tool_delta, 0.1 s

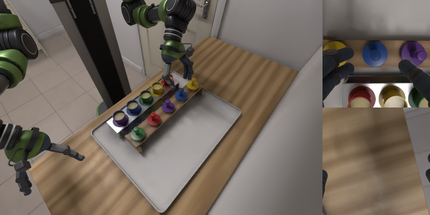R -333 469 121, 16 94 -31, -81 -6 -58, 126, tips 0 -75 146, 12 74 147, -12 74 147. L 55 420 436, 25 93 -28, -75 0 -66, 58, tips 0 38 146, 12 -37 147, -12 -37 147. Camera 1424, -3 80 59, 100 4 0

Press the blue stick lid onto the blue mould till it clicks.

R500500499 L505502513501500497501t500500500i500500500m500500500
